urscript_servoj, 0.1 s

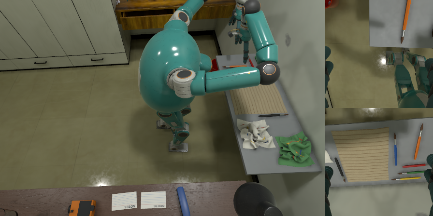R joints 107 32 -52 105 -80 110 -172, 353 17 1151, 15 0 -99, 0 100 0, 126, tips 0 -75 146, 12 74 147, -12 74 147. L joints 69 77 -35 112 -80 109 -37, 396 302 1076, 0 -1 -100, 0 -100 1, 126, tips 0 75 145, 12 -74 147, -12 -74 147. Torso joints 483. Base. Camera -52 -758 1840, -3 53 -85, 100 -1 -5
servoj([1.8602, 0.5653, -0.9099, 1.8323, -1.4032, 1.9167, -3.0074]) # right
rq_move(0) # right
set_thumb([0.000, -0.075, 0.146]) # right
set_index([0.012, 0.074, 0.147]) # right
set_middle([-0.012, 0.074, 0.147]) # right
servoj([1.2120, 1.3442, -0.6126, 1.9631, -1.3953, 1.9066, -0.6451]) # left
rq_move(0) # left
set_thumb([0.000, 0.075, 0.145]) # left
set_index([0.012, -0.074, 0.147]) # left
set_middle([-0.012, -0.074, 0.147]) # left
set_torso([0.483])
set_base([0.000, 0.000, 0.0000])

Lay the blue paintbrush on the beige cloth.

servoj([1.8635, 0.5627, -0.9094, 1.8373, -1.4006, 1.9172, -2.9988]) # right
servoj([1.2072, 1.3524, -0.6077, 1.9720, -1.3907, 1.9031, -0.6435]) # left
set_base([0.038, -0.009, 0.0030])
